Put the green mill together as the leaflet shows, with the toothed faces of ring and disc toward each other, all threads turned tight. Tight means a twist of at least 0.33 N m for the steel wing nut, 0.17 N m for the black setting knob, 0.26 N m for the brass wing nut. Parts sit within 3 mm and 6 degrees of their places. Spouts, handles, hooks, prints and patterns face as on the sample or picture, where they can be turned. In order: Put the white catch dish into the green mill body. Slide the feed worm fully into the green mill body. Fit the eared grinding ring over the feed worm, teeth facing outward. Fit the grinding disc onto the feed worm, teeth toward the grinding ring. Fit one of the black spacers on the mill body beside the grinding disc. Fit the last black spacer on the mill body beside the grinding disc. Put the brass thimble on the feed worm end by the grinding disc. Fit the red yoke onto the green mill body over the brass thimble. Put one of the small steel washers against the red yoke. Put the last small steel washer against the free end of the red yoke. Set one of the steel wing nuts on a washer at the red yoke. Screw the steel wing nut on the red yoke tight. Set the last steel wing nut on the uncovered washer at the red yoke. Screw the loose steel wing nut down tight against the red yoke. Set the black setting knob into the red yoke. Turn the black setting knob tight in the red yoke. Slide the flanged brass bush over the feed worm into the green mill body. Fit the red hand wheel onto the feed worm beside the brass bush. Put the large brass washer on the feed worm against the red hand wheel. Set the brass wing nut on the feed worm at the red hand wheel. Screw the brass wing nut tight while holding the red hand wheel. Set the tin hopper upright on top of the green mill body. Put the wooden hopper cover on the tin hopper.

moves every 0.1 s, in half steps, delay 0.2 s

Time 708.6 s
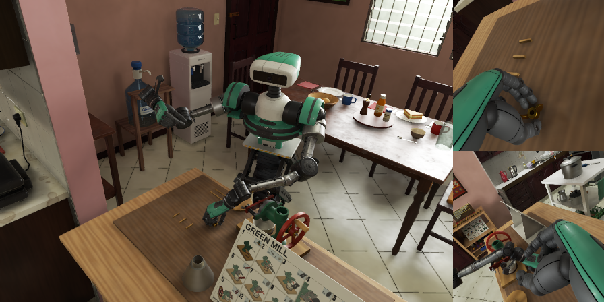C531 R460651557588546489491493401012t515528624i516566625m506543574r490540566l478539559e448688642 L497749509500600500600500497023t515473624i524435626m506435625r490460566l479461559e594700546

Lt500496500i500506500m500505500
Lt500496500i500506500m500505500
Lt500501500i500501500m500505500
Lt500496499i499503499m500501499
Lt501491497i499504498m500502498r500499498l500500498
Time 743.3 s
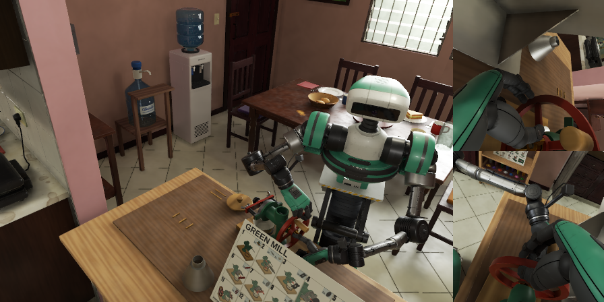C531 R578700473523596515558499419008t515535624i524557625m507558625r490543556l478542551e539699554 L567721457436503577566451557044t517483624i523423625m507423626r490460566l479461560e688719477

L515488513502500498500
L517492513t500504500
L519498513t499504500
L519502513t497503500
L517506513
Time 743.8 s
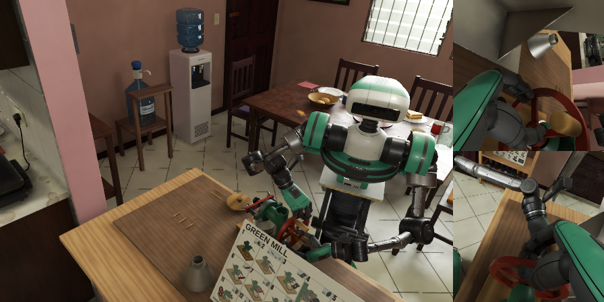C531 R578700473523596515558499419008t515535624i524557625m507558625r490543556l478542551e539699554 L571719460436503577565449557047t518485624i523423625m507423626r490460566l479461560e693720476

L515510511502500498500t496502500
L514514509
L510516508t497501500
L508518506t497500500
L504520504t496500500
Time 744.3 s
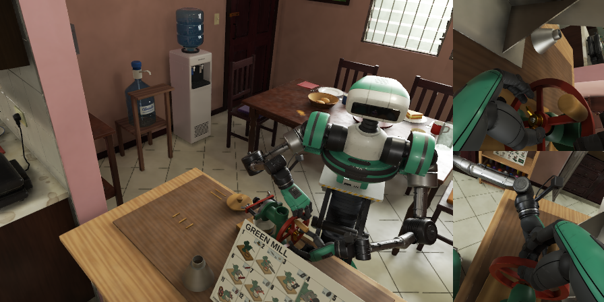C531 R578700473523596515558499419008t515535624i524557625m507558625r490543556l478542551e539699554 L574722462436503576564448556048t516486624i523423625m507423626r490460566l479461560e697722477

L502522502500500498500t496500500
L498522498t496499500
L494520496
L490518494502500500500t496498500
L488514493t496497499
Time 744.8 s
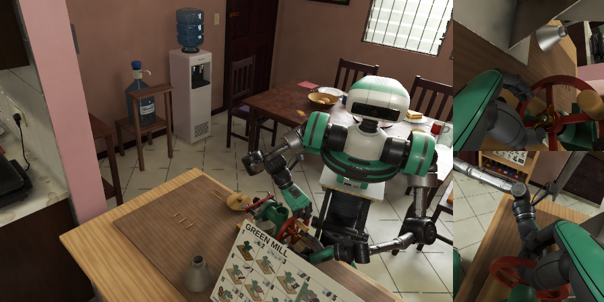C531 R578700473523596515558499419008t515535624i524557625m507558625r490543556l478542551e539699554 L574727462436504577564447556048t515487625i523423625m507423626r490460566l479461560e696723479

L487510489t497496499
L485506487500500498500t498495499
L483502487t499494499
L483500487t499493500
L483494487t500493500
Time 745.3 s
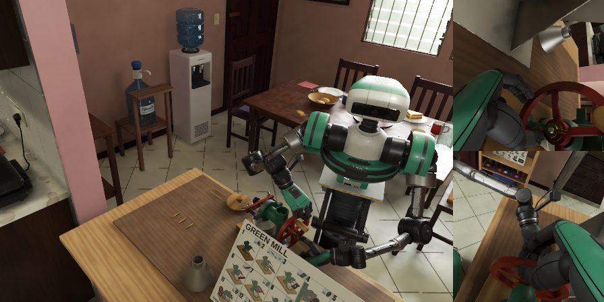C531 R578700473523596515558499419008t515535624i524557625m507558625r490543556l478542551e539699554 L571730460436504577563446555048t512486624i523423625m507423626r490460566l479461560e692722478

L483490489t502493500
L486486491502498498500t503494500
Rt505528488i497485494m498487493 L490482492t504494500
L492478494t505495500
L496478496t506496500
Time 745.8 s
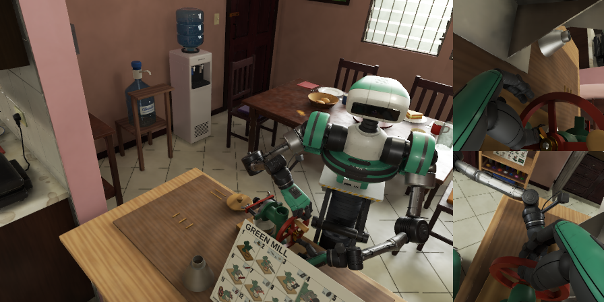C531 R578700473523596515558499419008t515535624i523558625m506558625r490543556l478542551e539699554 L567727457436504576563445555044t511482624i523423625m507423626r490460566l479461560e688720477

L498476500502500498500t506499500
L502476504t506501500
L506474506t507504500
L508476508t509508501
L513476511t510512502
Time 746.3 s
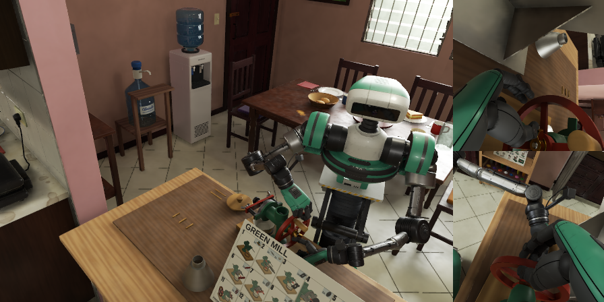C531 R578700473523596515558499419008t516534624i523558625m505557625r490543556l478542551e539699554 L568723457435504576562444555033t511472622i523423625m507423626r490460566l479461560e688719475

L515480513502502498500t511516503
L517482515t511521503
L517486519t512526503
L517490523502500498500t512531503
Rt502528488i498486495m500489495 L515492525t511536503
